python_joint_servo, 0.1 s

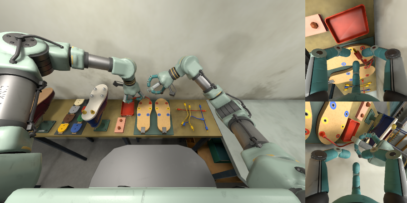R joints 61 22 -46 90 120 -94 -8, 538 20 186, -3 78 -63, 2 63 77, 30, tips 0 -23 133, 20 11 132, -20 11 132. L joints 106 24 -120 98 115 -75 -70, 536 116 110, 14 1 -99, 94 30 13, 29, tips 0 23 133, 20 -11 133, -19 -11 133. Torso joints 369. Base. Head 0 49. Camera 105 0 580, 66 0 -75, 0 -100 0
right.servo_j([1.057, 0.386, -0.797, 1.563, 2.087, -1.638, -0.136])
right.gripper.move(0.030)
right.move_thumb(0.000, -0.023, 0.133)
right.move_index(0.020, 0.011, 0.132)
right.move_middle(-0.020, 0.011, 0.132)
left.servo_j([1.853, 0.415, -2.087, 1.718, 2.002, -1.307, -1.213])
left.gripper.move(0.029)
left.move_thumb(0.000, 0.023, 0.133)
left.move_index(0.020, -0.011, 0.133)
left.move_middle(-0.019, -0.011, 0.133)
torso.move(0.369)
base.move(0.000, 0.000, 0.000)
head.move(0.001, 0.849)

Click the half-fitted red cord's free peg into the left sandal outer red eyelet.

right.move_middle(-0.020, 0.012, 0.132)
left.servo_j([1.837, 0.417, -2.090, 1.719, 1.976, -1.296, -1.209])
left.gripper.move(0.030)
